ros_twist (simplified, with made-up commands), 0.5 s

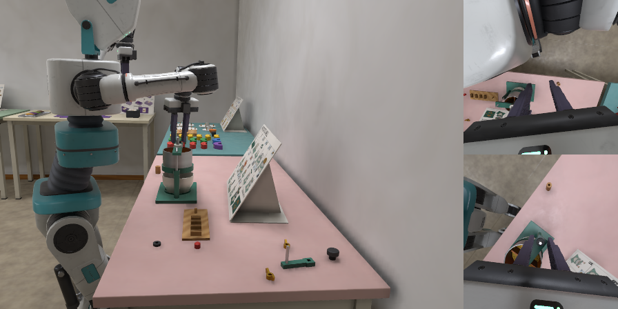R 387 39 203, -3 17 -98, 99 15 0, 36. L 207 160 387, 0 1 -100, 10 99 1, 46. Base. Camera -62 -1310 474, 45 87 -23, 89 -45 4

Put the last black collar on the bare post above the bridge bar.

right_twist: {linear: {x: 0.024, y: -0.056, z: 0.065}, angular: {x: 0.00, y: 0.00, z: 0.00}}
right_gripper: {position: 0.036}
left_twist: {linear: {x: 0.000, y: 0.000, z: 0.000}, angular: {x: 0.00, y: 0.00, z: 0.00}}
left_gripper: {position: 0.046}
cmd_vel: {linear: {x: 0.000, y: 0.000}, angular: {z: 0.000}}
